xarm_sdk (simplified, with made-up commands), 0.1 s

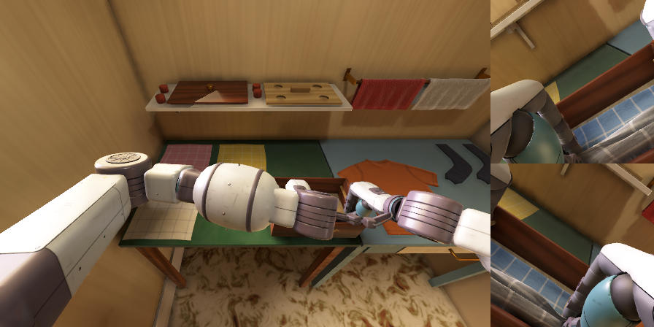R 509 -346 129, 9 0 -100, 100 0 9, 0, tips 19 42 154, 26 61 154, 6 60 155. L 517 -161 130, 9 0 -100, -100 0 -9, 0, tips 20 -44 152, 27 -59 154, 7 -53 150. Base. Head 0 46. Camera 187 0 683, 70 0 -72, 0 -100 0
right.set_servo_cartesian([509.0, -345.7, 129.2, 174.9, 0.0, 89.8])
right.set_gripper_position(0)
right.move_thumb(18.5, 42.2, 153.8)
right.move_index(26.0, 61.4, 154.2)
right.move_middle(5.8, 60.5, 154.5)
left.set_servo_cartesian([517.4, -161.0, 130.0, -174.6, 0.2, -90.0])
left.set_gripper_position(0)
left.move_thumb(19.9, -43.6, 151.6)
left.move_index(26.7, -59.1, 153.5)
left.move_middle(6.6, -52.6, 150.5)
base.move(0.0, 0.0, 0.0)
head.move(-0.1, 45.7)

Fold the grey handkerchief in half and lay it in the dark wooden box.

right.set_servo_cartesian([520.0, -345.7, 118.2, 174.9, 0.1, 89.8])
right.move_thumb(24.8, 71.8, 142.6)
right.move_index(28.9, 43.0, 146.4)
right.move_middle(6.8, 51.3, 149.5)
left.set_servo_cartesian([529.4, -161.1, 120.0, -174.6, 0.2, -90.0])
left.move_thumb(23.9, -61.8, 144.5)
left.move_index(28.4, -43.9, 147.4)
left.move_middle(6.2, -51.8, 149.9)
base.move(0.1, 0.0, 0.0)
